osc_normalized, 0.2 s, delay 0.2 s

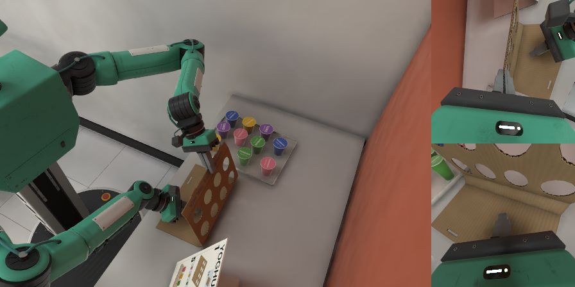R 558 196 18, 58 53 -62, 68 -73 0, 0. L 574 267 181, 55 -17 -82, -84 -12 -54, 2. Base. Camera 912 -195 982, -37 53 -77, 83 56 -1

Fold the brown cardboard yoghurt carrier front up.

[0.000, 0.000, 0.000, 0.000, 0.000, 0.000, 1.00, 0.212, 0.023, -0.019, 0.013, -0.165, -0.001, 1.00, 0.000, 0.000, 0.000]
